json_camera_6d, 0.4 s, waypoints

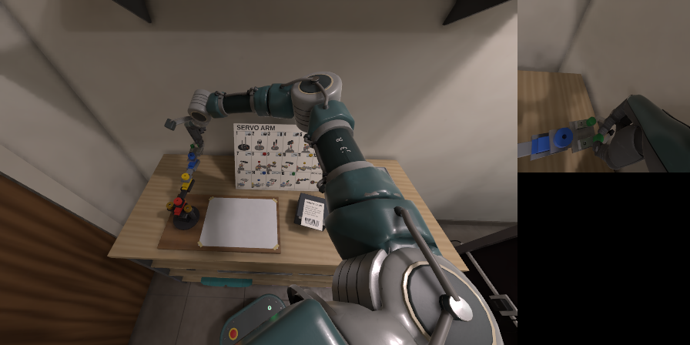R -244 -120 699, 0 65 76, -66 -57 48, 3, tips 15 33 124, 16 58 125, 7 45 63, -11 43 56, -22 42 51. Base. Head -29 50. Camera 685, 0 -64 -77
{"arm": {"position": [-0.244, -0.120, 0.699], "rotation": [-0.748, 0.508, -0.427, -0.664, -0.570, 0.485], "gripper": 0.003, "thumb": [0.015, 0.033, 0.124], "index": [0.016, 0.058, 0.125], "middle": [0.007, 0.045, 0.063], "ring": [-0.011, 0.043, 0.056], "little": [-0.022, 0.042, 0.051]}, "base": [0.000, 0.000, 0.000], "head": [-0.507, 0.871]}

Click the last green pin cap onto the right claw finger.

{"arm": {"position": [-0.245, -0.116, 0.703], "rotation": [-0.748, 0.509, -0.427, -0.664, -0.570, 0.484], "gripper": 0.000, "thumb": [0.016, 0.043, 0.121], "index": [0.018, 0.046, 0.122], "middle": [0.007, 0.044, 0.064], "ring": [-0.010, 0.043, 0.056], "little": [-0.021, 0.041, 0.051]}, "base": [0.000, 0.000, 0.000], "head": [-0.506, 0.872]}
